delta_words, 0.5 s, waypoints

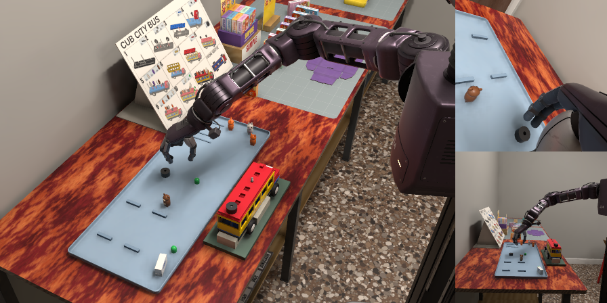R -117 897 1000, 1 100 0, -100 1 -3, 37, tips 12 14 104, 20 64 105, 6 64 105, -8 34 55, -18 33 50. Base. Camera 987, 0 66 75, 100 0 0

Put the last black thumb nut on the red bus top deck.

R left 46 down 31 away 28 ccw 1 open 1t500500500i500500500m500500500r500500500l500500500 B500500500
